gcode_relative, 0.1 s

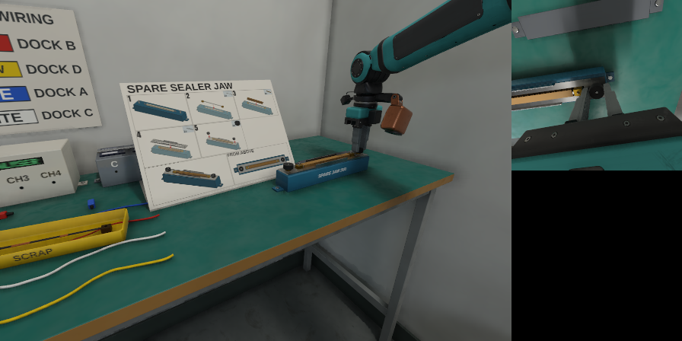R 619 -209 71, 0 -1 -100, -3 -100 1, 26. Camera 230 461 278, 76 -54 -37, -58 -81 -1

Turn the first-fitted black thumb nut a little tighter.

G91 G1 X0.0 Y0.0 Z0.0 A0.0 B-0.2 C-0.3 S0.0
